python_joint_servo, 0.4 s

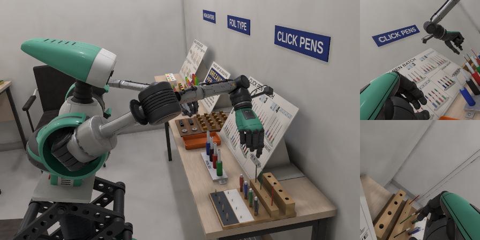R joints 135 16 -126 66 92 -107 124, 631 -225 952, -1 -11 -99, 1 -99 11, 19, tips 15 23 124, 15 70 126, 6 43 74, -10 40 66, -21 39 59. L joints 101 96 -93 130 152 -13 -64, 503 195 939, 44 -52 -74, -56 48 -67, 8, tips 15 -35 125, 21 -58 125, 4 -59 126, -12 -59 122, -28 -61 110. Torso joints 142. Base. Camera 301 -1034 1446, 11 91 -40, 98 -16 -8
right.servo_j([2.351, 0.284, -2.192, 1.153, 1.614, -1.863, 2.172])
right.gripper.move(0.019)
right.move_thumb(0.015, 0.023, 0.124)
right.move_index(0.015, 0.070, 0.126)
right.move_middle(0.006, 0.043, 0.074)
right.move_ring(-0.010, 0.040, 0.066)
right.move_little(-0.021, 0.039, 0.059)
left.servo_j([1.766, 1.681, -1.621, 2.270, 2.657, -0.221, -1.110])
left.gripper.move(0.008)
left.move_thumb(0.015, -0.035, 0.125)
left.move_index(0.021, -0.058, 0.125)
left.move_middle(0.004, -0.059, 0.126)
left.move_ring(-0.012, -0.059, 0.122)
left.move_little(-0.028, -0.061, 0.110)
torso.move(0.142)
base.move(0.000, 0.000, 0.000)

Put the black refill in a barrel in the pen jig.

right.servo_j([2.334, 0.300, -2.201, 1.153, 1.592, -1.841, 2.168])
right.move_middle(0.006, 0.044, 0.074)
right.move_little(-0.022, 0.039, 0.059)
left.move_index(0.021, -0.058, 0.126)
